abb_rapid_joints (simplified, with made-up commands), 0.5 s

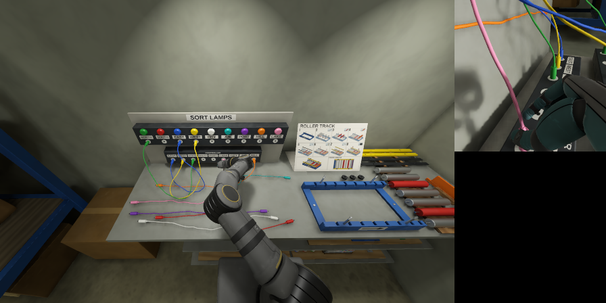R joints -49 72 -61 85 -51 -63 18, 642 183 87, 71 1 -71, -2 100 0, 9, tips 12 25 104, 13 55 105, 6 37 62. Torso joints 580. Base. Head 0 42. Camera 24 160 740, 75 0 -66, 0 -100 0
MoveAbsJ [-49.2,71.6,-61.5,84.8,-50.6,-63.2,17.9], v10, fine, tool0;
g_MoveTo 8.8;
Set_thumb [12.4,24.6,104.4];
Set_index [12.5,55.1,105.2];
Set_middle [5.7,36.9,62.1];
Set_torso [580.1];
Set_base [0.0,0.0,0.0];
Set_head [0.1,41.5];

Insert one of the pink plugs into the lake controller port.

MoveAbsJ [-48.9,71.6,-61.6,84.6,-50.8,-63.3,18.1], v10, fine, tool0;
g_MoveTo 0.4;
Set_thumb [12.5,31.8,104.5];
Set_index [12.9,46.8,105.3];
Set_middle [5.7,36.6,62.1];
